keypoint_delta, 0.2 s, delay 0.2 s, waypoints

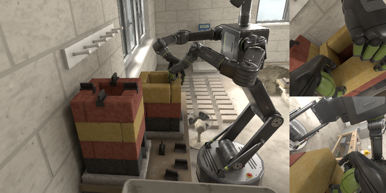R 160 485 1238, -6 88 -48, 99 -1 -14, 33, tips 15 13 124, 16 76 125, 6 45 63, -10 43 56, -22 42 51. L 147 485 1135, -2 100 -2, 99 1 -11, 31, tips 15 -17 125, 15 -80 126, 6 -45 62, -10 -43 56, -22 -42 51. Base. Camera 813, -3 44 90, 100 7 0

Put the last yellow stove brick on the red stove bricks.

R500498500492499501508501499t500492500i500508500m500500502r500500501l501499501 L500498499509500500492500501t500509500i500492500m500500502r500501501l501500500 B500500500
